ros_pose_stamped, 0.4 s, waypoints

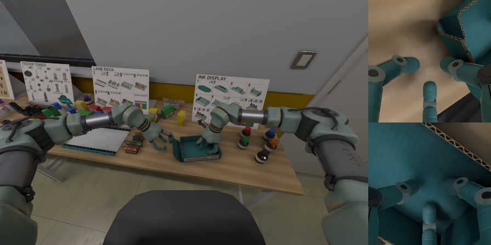R 485 -114 860, -1 17 -99, 13 -98 -17, 31, tips 0 -23 146, 20 12 147, -21 12 147. L 491 95 895, 5 -51 -86, 9 -86 51, 30, tips 0 23 146, 19 -11 147, -20 -11 146. Base. Head 0 44. Camera 105 1 1414, 72 0 -69, 0 -100 0
right_pose: {position: {x: 0.4846, y: -0.1136, z: 0.8599}, orientation: {x: -0.994, y: -0.067, z: 0.002, w: 0.083}}
right_gripper: {position: 0.0307}
right_thumb: {thumb_x: 0.0000, thumb_y: -0.0228, thumb_z: 0.1463}
right_index: {index_x: 0.0202, index_y: 0.0117, index_z: 0.1467}
right_middle: {middle_x: -0.0207, middle_y: 0.0117, middle_z: 0.1466}
left_pose: {position: {x: 0.4908, y: 0.0953, z: 0.8948}, orientation: {x: 0.963, y: 0.049, z: 0.014, w: 0.264}}
left_gripper: {position: 0.0296}
left_thumb: {thumb_x: 0.0000, thumb_y: 0.0229, thumb_z: 0.1465}
left_index: {index_x: 0.0193, index_y: -0.0114, index_z: 0.1467}
left_middle: {middle_x: -0.0201, middle_y: -0.0112, middle_z: 0.1463}
base: {forward: 0.0000, left: 0.0000, turn_left: 0.000}
head: {pan: 0.003, tilt: 0.765}

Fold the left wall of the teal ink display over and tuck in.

right_pose: {position: {x: 0.4820, y: -0.1140, z: 0.8449}, orientation: {x: -0.994, y: -0.066, z: 0.004, w: 0.088}}
right_gripper: {position: 0.0380}
right_thumb: {thumb_x: 0.0000, thumb_y: -0.0224, thumb_z: 0.1466}
right_index: {index_x: 0.0216, index_y: 0.0149, index_z: 0.1486}
right_middle: {middle_x: -0.0264, middle_y: 0.0168, middle_z: 0.1505}
left_pose: {position: {x: 0.4970, y: 0.0441, z: 0.8985}, orientation: {x: 0.953, y: 0.048, z: 0.016, w: 0.299}}
left_gripper: {position: 0.0300}
left_thumb: {thumb_x: 0.0000, thumb_y: 0.0234, thumb_z: 0.1471}
left_index: {index_x: 0.0197, index_y: -0.0115, index_z: 0.1469}
left_middle: {middle_x: -0.0197, middle_y: -0.0118, middle_z: 0.1471}
base: {forward: 0.0000, left: -0.0001, turn_left: 0.000}
